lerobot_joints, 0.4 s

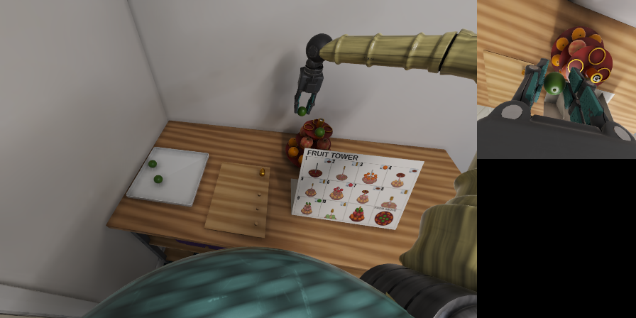R joints 119 57 52 95 105 76 52, 767 -438 315, -1 1 -100, -37 -93 0, 38. Torso joints 777. Base. Head -13 50. Camera 126 -18 822, 63 -14 -76, -22 -98 0
{"j1.pos": 119.2, "j2.pos": 57.4, "j3.pos": 51.6, "j4.pos": 94.7, "j5.pos": 105.0, "j6.pos": 76.2, "j7.pos": 52.1, "grip.pos": 34, "t1.pos": 777.0, "forward.pos": 0.0, "left.pos": 0.0, "turn_left.pos": 0.0, "pan.pos": -12.6, "tilt.pos": 49.7}

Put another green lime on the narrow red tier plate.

{"j1.pos": 117.3, "j2.pos": 60.1, "j3.pos": 49.9, "j4.pos": 86.7, "j5.pos": 104.6, "j6.pos": 75.6, "j7.pos": 41.9, "grip.pos": 30, "t1.pos": 777.0, "forward.pos": 0.0, "left.pos": 0.0, "turn_left.pos": 0.0, "pan.pos": -12.5, "tilt.pos": 49.7}
